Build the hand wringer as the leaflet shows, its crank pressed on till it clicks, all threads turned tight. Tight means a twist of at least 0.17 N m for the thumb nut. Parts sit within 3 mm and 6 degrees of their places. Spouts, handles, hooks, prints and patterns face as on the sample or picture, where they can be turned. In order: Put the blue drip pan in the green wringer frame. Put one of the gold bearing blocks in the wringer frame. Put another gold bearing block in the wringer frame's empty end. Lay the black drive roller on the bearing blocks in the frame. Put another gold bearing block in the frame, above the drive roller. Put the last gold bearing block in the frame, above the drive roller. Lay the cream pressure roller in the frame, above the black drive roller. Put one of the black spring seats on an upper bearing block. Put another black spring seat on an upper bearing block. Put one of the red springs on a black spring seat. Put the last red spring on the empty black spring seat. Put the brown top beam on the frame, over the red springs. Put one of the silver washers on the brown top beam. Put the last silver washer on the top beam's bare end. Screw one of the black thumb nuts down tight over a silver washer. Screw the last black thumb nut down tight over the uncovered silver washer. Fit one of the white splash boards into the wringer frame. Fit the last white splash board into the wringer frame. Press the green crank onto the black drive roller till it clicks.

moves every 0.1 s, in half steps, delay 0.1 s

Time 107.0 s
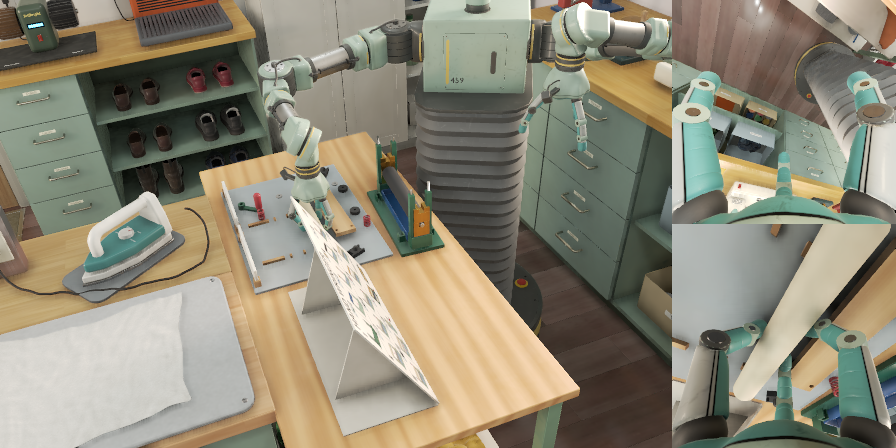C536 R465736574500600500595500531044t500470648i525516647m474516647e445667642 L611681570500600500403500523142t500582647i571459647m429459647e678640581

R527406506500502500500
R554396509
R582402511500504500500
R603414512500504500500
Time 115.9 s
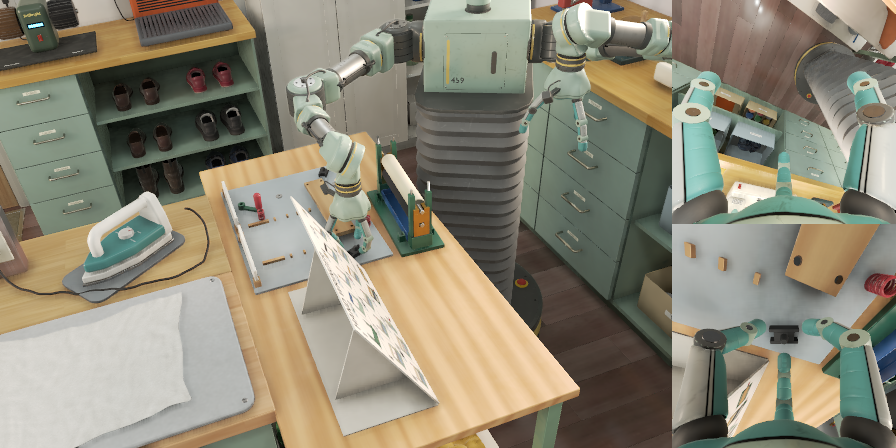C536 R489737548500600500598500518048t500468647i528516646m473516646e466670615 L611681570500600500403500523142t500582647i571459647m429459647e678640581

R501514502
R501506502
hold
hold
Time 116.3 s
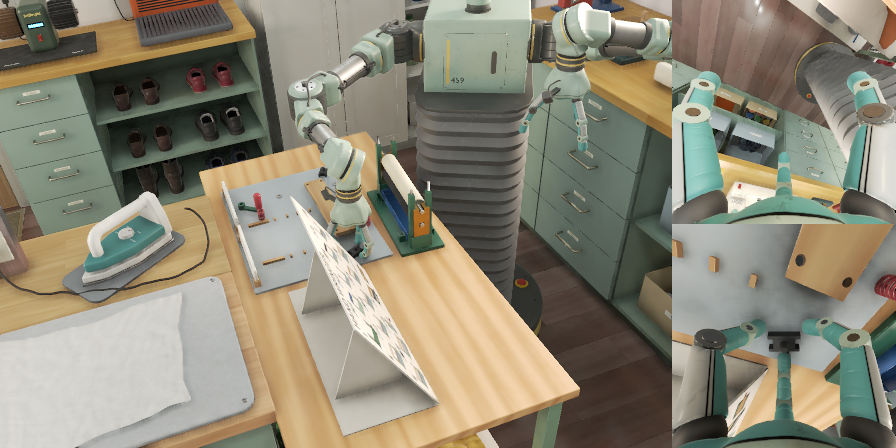C536 R489739548500600500598500518048t500468647i528516646m473516646e466672615 L611681570500600500403500523142t500582647i571459647m429459647e678640581

hold
R501496502
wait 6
R501496502t500504501i497499501m502498501
hold
Rt500505500
Rt500506499i497498500m504498500
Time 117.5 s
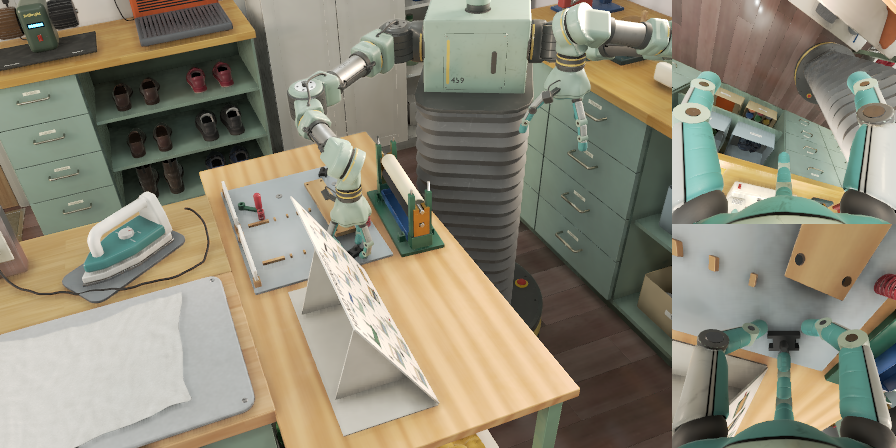C536 R489739548500600500598500518043t500472647i526515647m474515647e466671615 L611681570500600500403500523142t500582647i571459647m429459647e678640581

Ri496498500m504498500
Ri496498500m504498500
Ri496497499m504498499
Ri497498499
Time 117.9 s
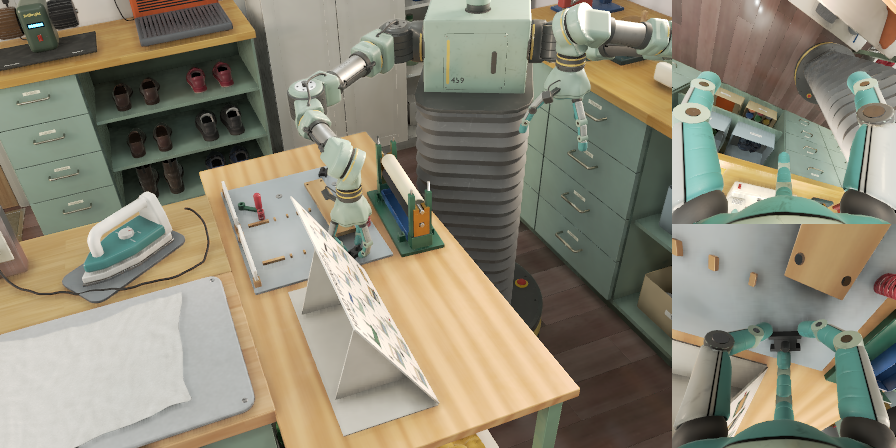C536 R489739548500600500598500518034t500476647i522513647m478513647e466671615 L611681570500600500403500523142t500582647i571459647m429459647e678640581

Ri496497499m505497499
Rt500502500i495497498
Ri495498498m505498498
Rt500503500i494498498m506498498
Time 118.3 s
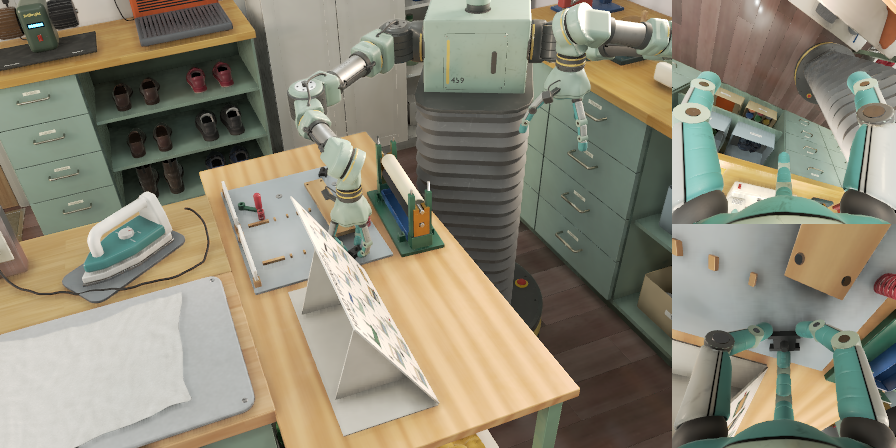C536 R489739548500600500598500518032t500476647i521511647m479512647e466671615 L611681570500600500403500523142t500582647i571459647m429459647e678640581

Rt500504500i494499498
Ri493500499m507499498
R499490502
R499478502
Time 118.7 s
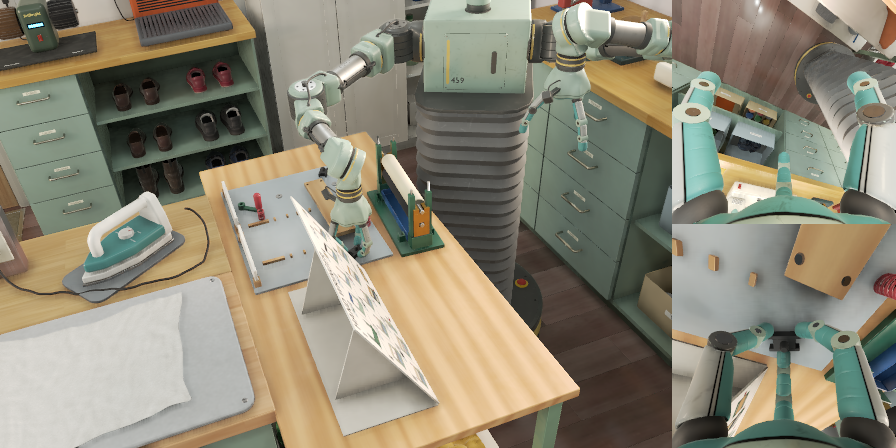C536 R489739548500600500598500518031t500478647i520512647m479512647e466671615 L611681570500600500403500523142t500582647i571459647m429459647e678640581

R501458502
R503440503500502500500
R513418506500510500500
R526402505500516500500
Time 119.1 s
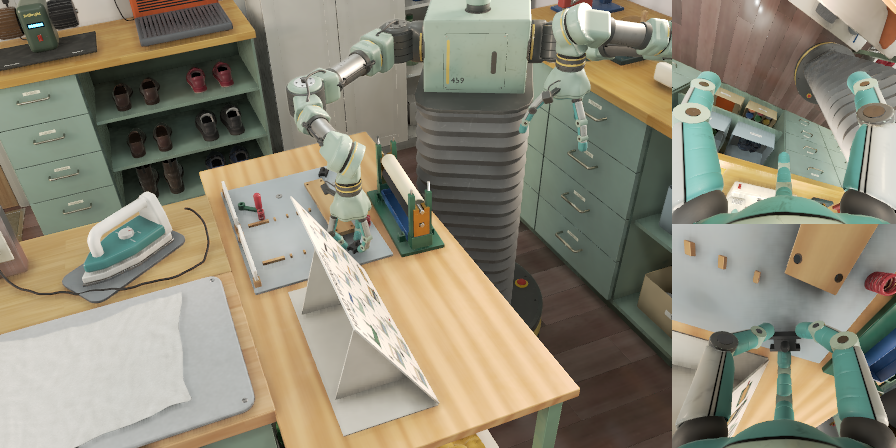C536 R489732548500600500599500517031t500478648i520512647m479513647e466666615 L611681570500600500403500523142t500582647i571459647m429459647e678640581

R546394507500522500500
R562394507500524500500
R574400509500524500500
R580404510500524500500
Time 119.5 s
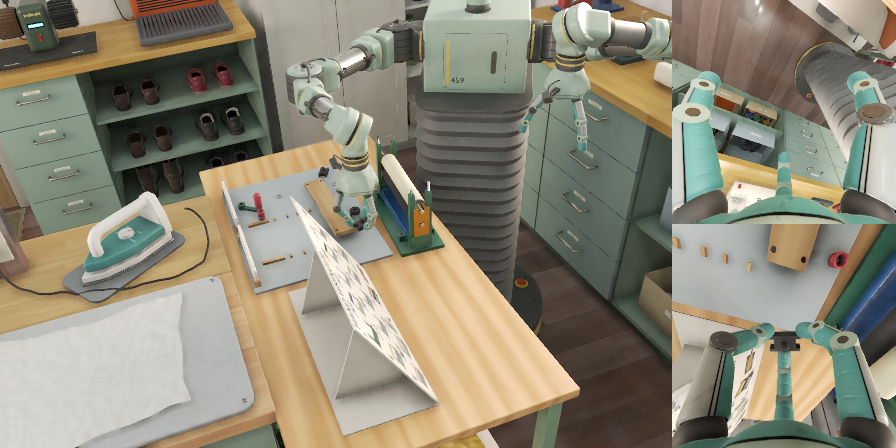C536 R497714549500600500600500504031t500478648i520512647m479513647e468656613 L611681570500600500403500523142t500582647i571459647m429459647e678640581

R585408509500524500500
R586410512500526500500
R588412510500526500500
R588418510501524498500
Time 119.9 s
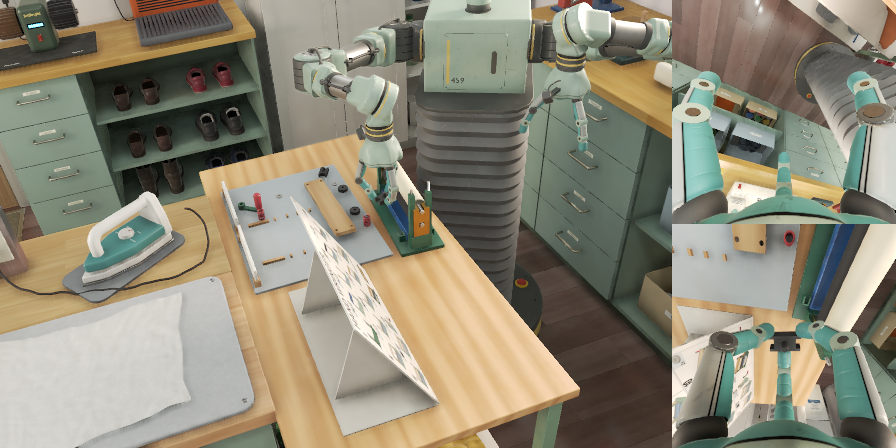C536 R512699550500600500599500489031t500478648i520512647m479513647e475647609 L611681570500600500403500523142t500582647i571459647m429459647e678640581

R582434511501522498500
R572456510501518498500
R554486509500514500500
R533508507500510500500
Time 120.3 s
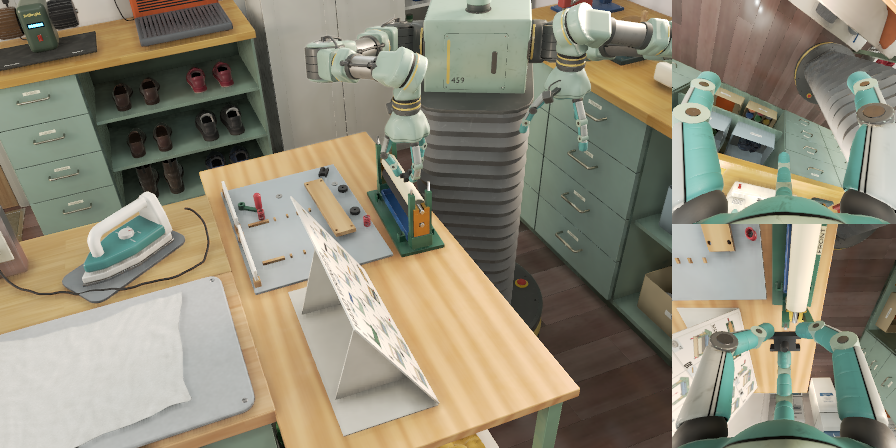C536 R526688551500600500597500477031t500478648i520512647m479513647e483642605 L612681570500600500403500523142t500582647i571459647m429459647e678640581

R513518504
R503516503
hold
hold
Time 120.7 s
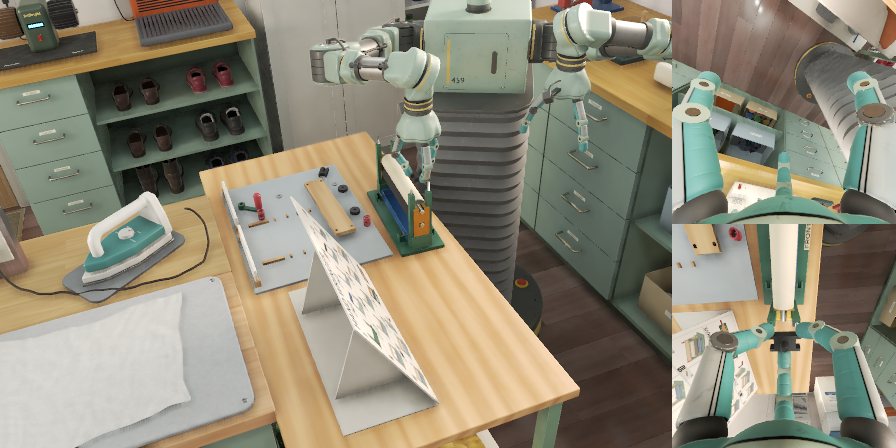C536 R529691551500600500596500473031t500478648i520512647m479513647e483644604 L611681570500600500403500523142t500582647i571459647m429459647e678640581

hold
hold
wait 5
R497500503
hold
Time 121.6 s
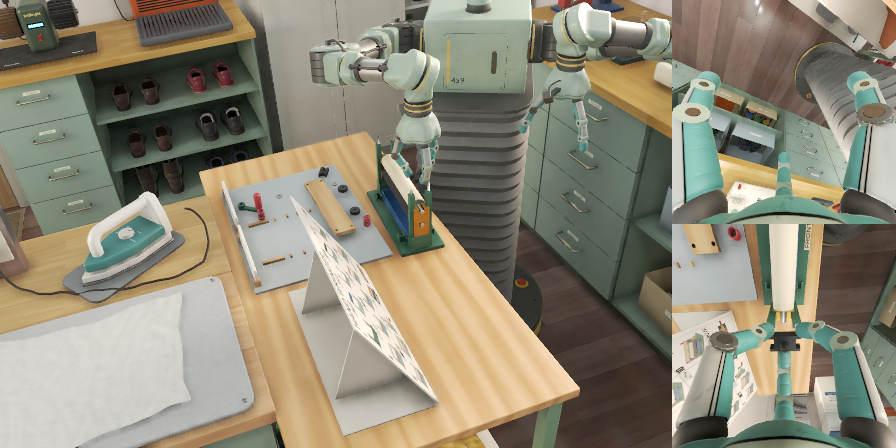C536 R529691552500600500596500473031t500478648i520512647m479513647e483644604 L612681570500600500403500523142t500582647i571459647m429459647e678640581

hold
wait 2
R499502504501504502500
R498508506503508505500
R498512506
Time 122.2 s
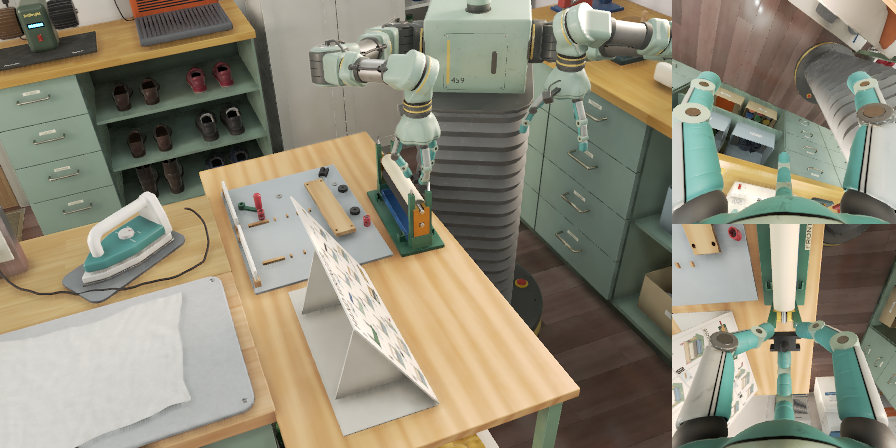C536 R528692552499600500596501472031t500478648i520512647m479513647e483645604 L611681570500600500403500523142t500582647i571459647m429459647e678640581

R499516504503504503500
R499522504
R499530504
R499538504
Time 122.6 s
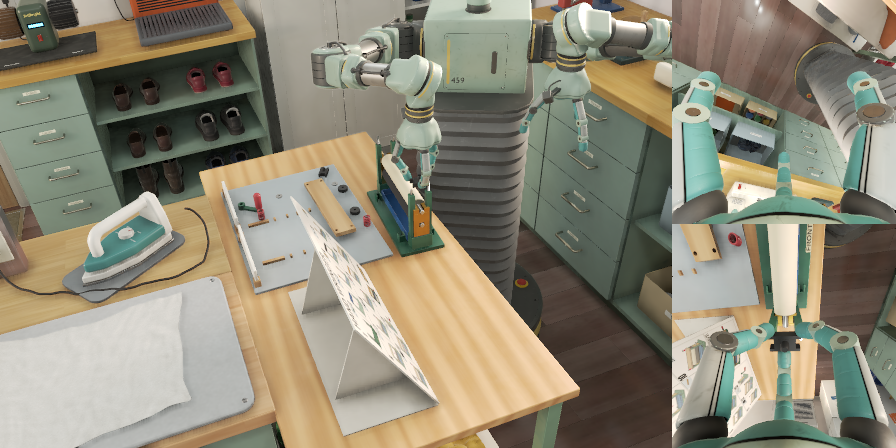C536 R528695552497600502595503470031t500478648i520512647m479513647e484647604 L612681570500600500403500523142t500582647i571459647m429459647e678640581

R499544504
R499546502e497544495
R499546504
R499540504
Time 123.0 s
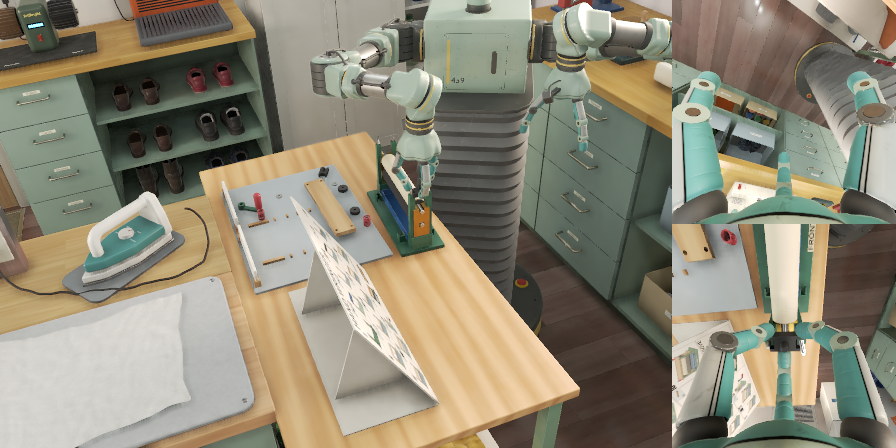C536 R528703552498600502595503470031t500479647i520512647m479513647e483653603 L612681570500600500403500523142t500582647i571459647m429459647e678640581

R499532504
R499522504
R499514504t500497499i501500499
hold
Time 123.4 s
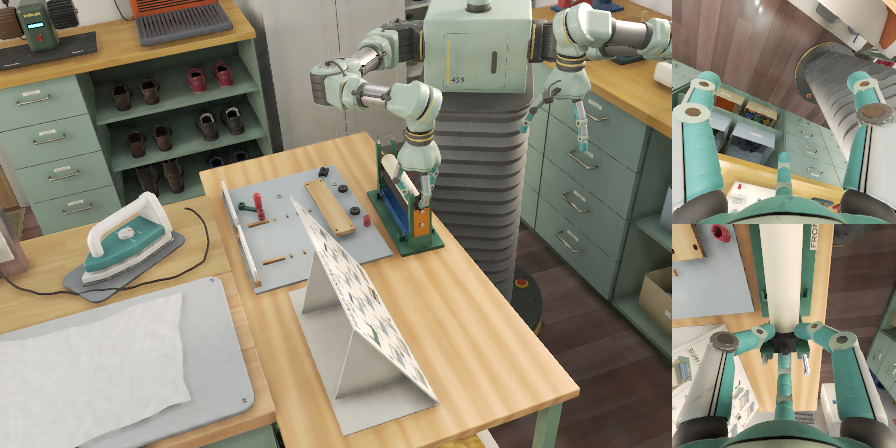C536 R528708552498600502595503470029t500480647i519511647m479513647e482656603 L612681570500600500403500523142t500582647i571459647m429459647e678640581

Rt500497499i503502500
Rt500497499
Rt500498500i500503501
Rt500500501i498503501
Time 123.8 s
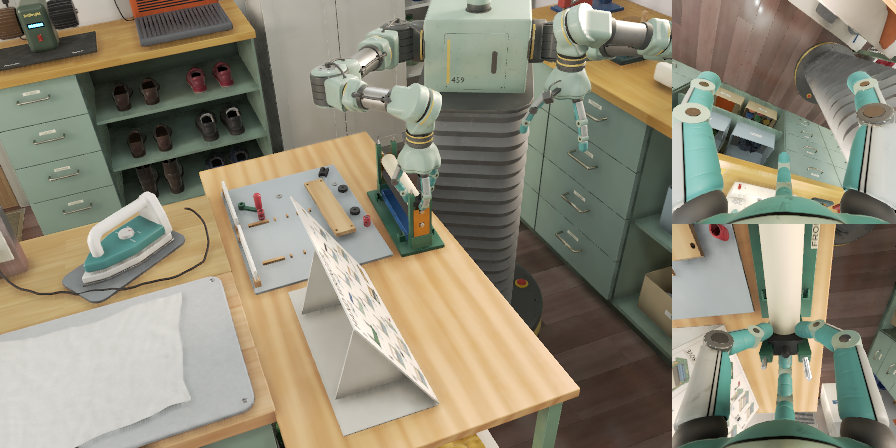C536 R528709552498600502595503470033t500476646i522511646m481514647e482657603 L612681570500600501403500523142t500582647i571459647m429459647e678640581

Rt500494501i503504500m497502500
Ri501503499m497501499
Ri502503499
Rt500499500i503501500m497501500
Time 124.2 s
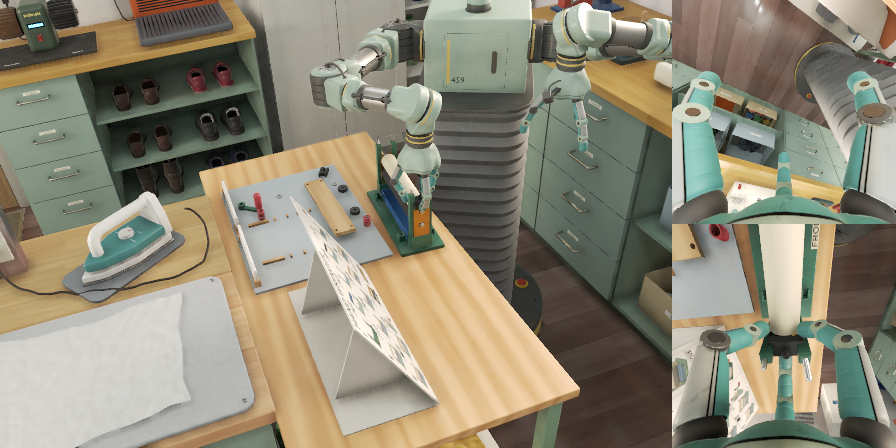C536 R528709552498600502595503470040t500470647i523514646m478515646e482657603 L612681570500600500403500523142t500582647i571459647m429459647e678640581

Ri504500500m496502500
Rm497502501
Rm498500501
Ri500501501
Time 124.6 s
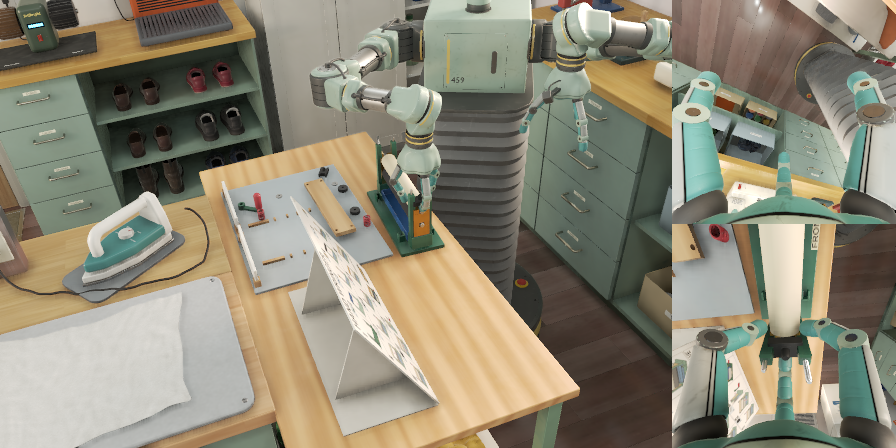C536 R528709552498600502595503470045t500470647i527515646m474516647e482657603 L612681570500600500403500523142t500582647i571459647m429459647e678640581

Rm500499500
hold
hold
Rt500494500i505503500m495502500
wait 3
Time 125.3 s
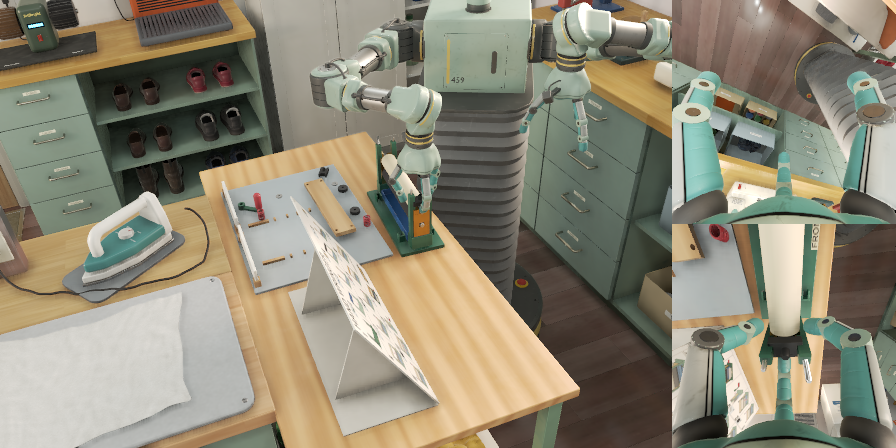C536 R528709552498600502595503470055t500464647i531518647m470518647e482657603 L612681570500600500403500523142t500582647i571459647m429459647e678640581

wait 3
R503498503
R505502504
R503508503
R501512504
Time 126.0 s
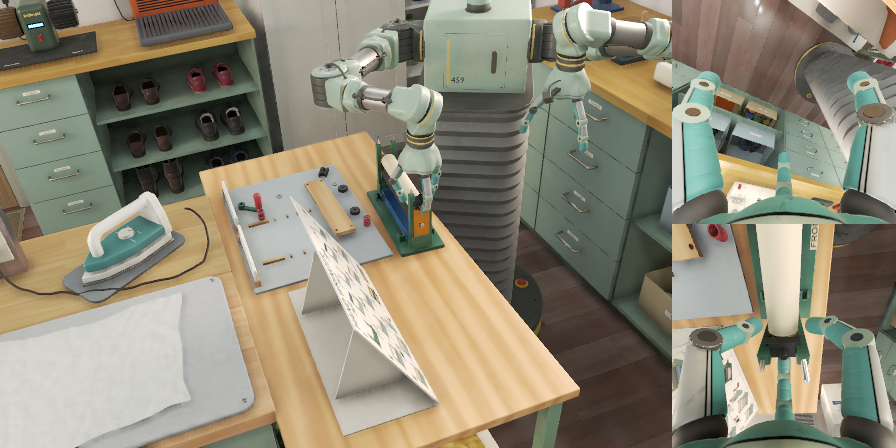C536 R529710552498600502595503470056t500464647i531518647m469518647e483657603 L612681570500600500403500523142t500582647i571459647m429459647e678640581

R499514504
R498510506
R498506506
R498502508
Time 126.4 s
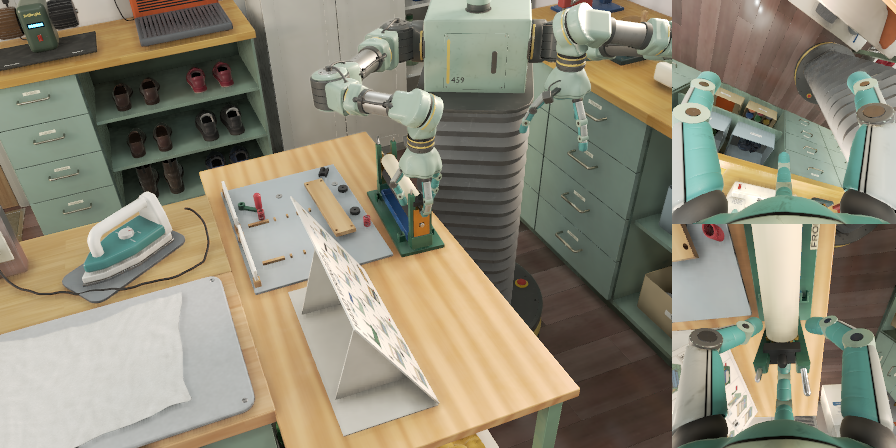C536 R529712552497600502595503470056t500464647i531518647m469518647e482659603 L611681570500600500403500523142t500582647i571459647m429459647e678640581

R498498508
R498498508
hold
hold
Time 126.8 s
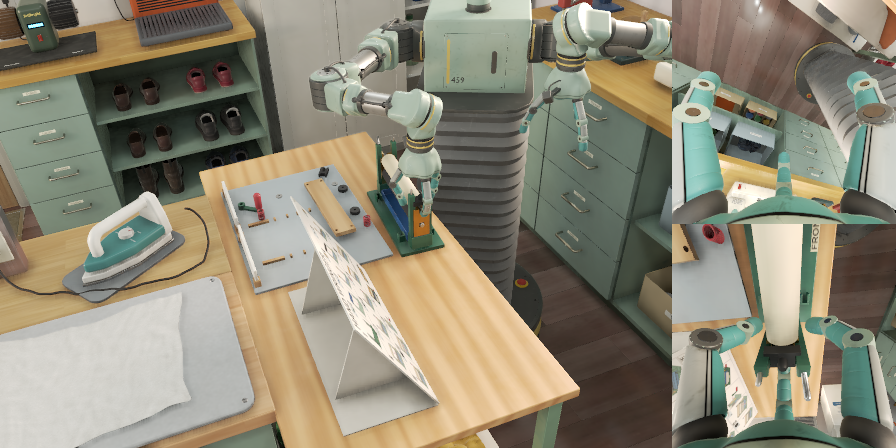C536 R529713553498600502595503470056t500464647i531518647m469518647e482659603 L612681570500600500403500523142t500582647i571459647m429459647e678640581

R500496500
R501496498
hold
R500496500
R499496502
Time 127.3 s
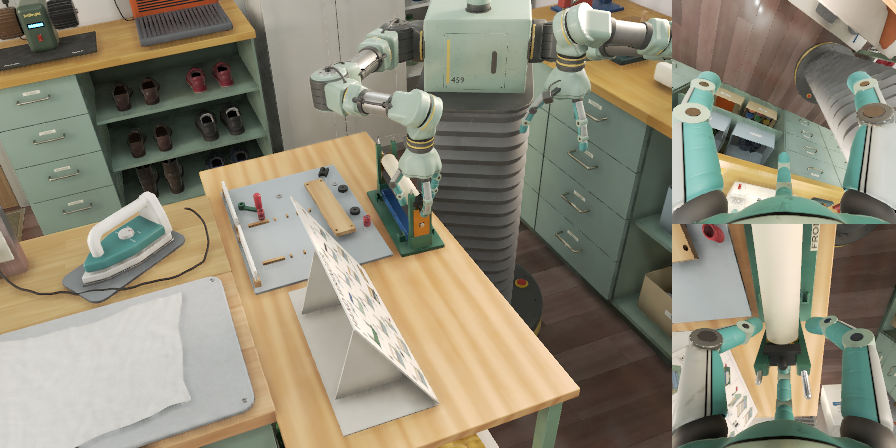C536 R529712552498600502595503470056t500464647i531518647m469518647e482659603 L612681570500600500403500523142t500582647i571459647m429459647e678640581

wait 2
R498498506
R498500508
R497500510
R497500510
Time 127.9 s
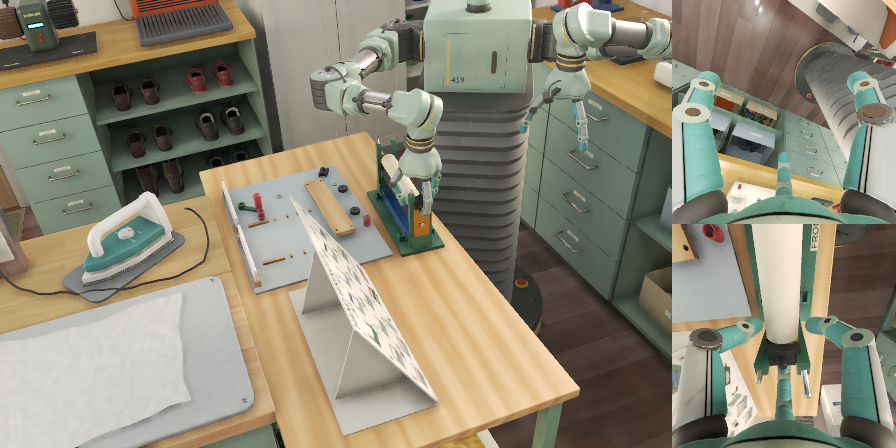C536 R529713553497600502595503470056t500464647i531518647m469518647e482659603 L612681570500600500403500523142t500582647i571459647m429459647e678640581

hold
hold
hold
R498498506m501499499
R498498508
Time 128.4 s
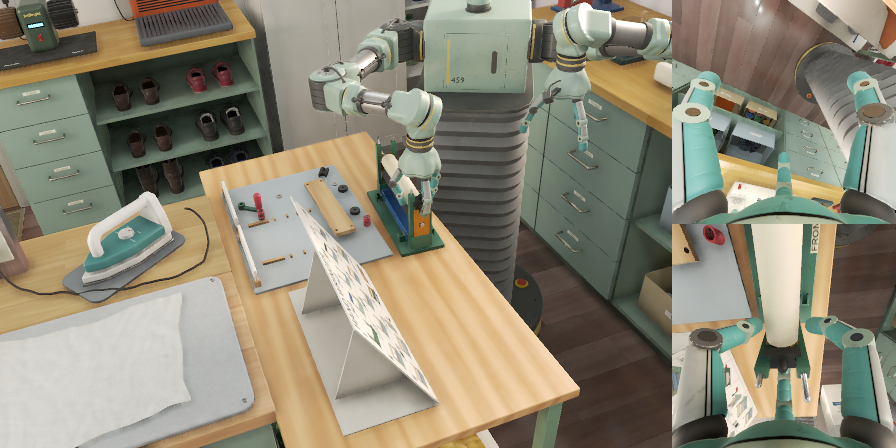C536 R529713553498600502595503470057t500464647i531518647m468519647e481659603 L612681570500600500403500523142t500582647i571459647m429459647e678640581

Rm502499499
hold
Rm502498500
hold
Rm503498500
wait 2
R501484496t500503499i496498499m504498499
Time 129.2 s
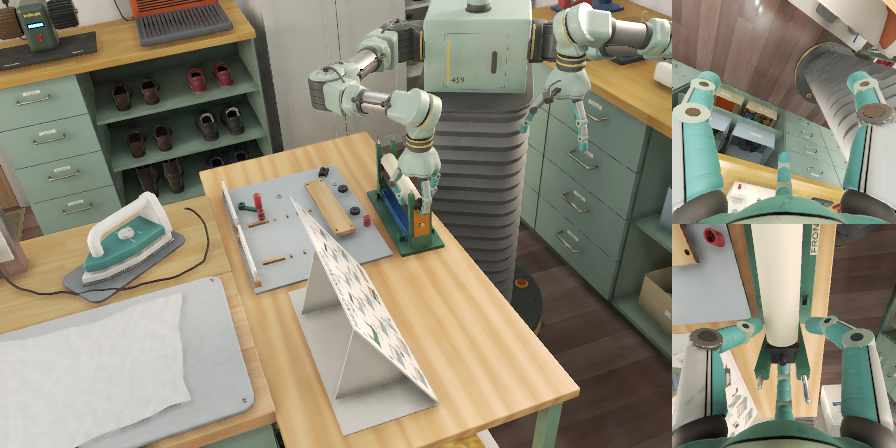C536 R528713554498600502595503470057t500464647i531518647m468518647e481659604 L612681570500600500403500523142t500582647i571459647m429459647e678640581

R503468490t500512497i485491495m515492495
R503438490t500521492i474485488m526485488
R498414499t500525490i470483484m530483484
R484406529501494498500t500493503i509506504m494503503
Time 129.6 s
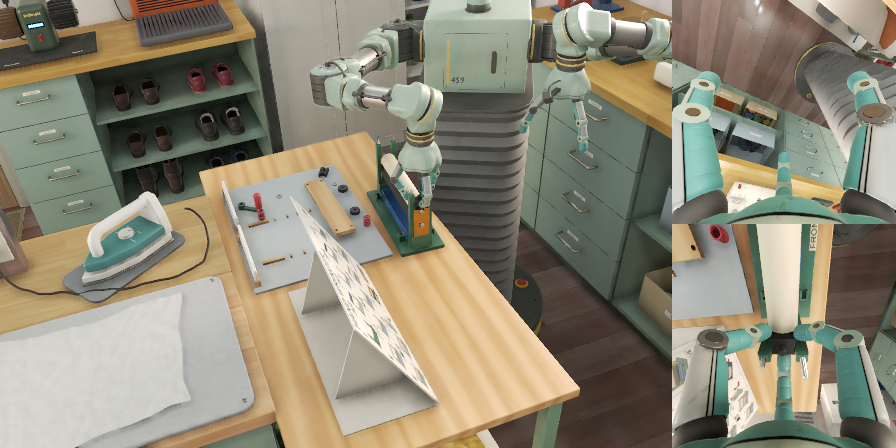C536 R529705552497600502595503470024t500481641i515505640m479512643e483654603 L612681570500600501403500523142t500582647i571459647m429459647e678640581

R463416556499486498500t500485506i516513507m491505504
R443452586499476498500t500481507i521517509m490504504
R430488601501468498500t500493502i510508503m495503502
R424520607501462498500t500500499i501501500m499500500
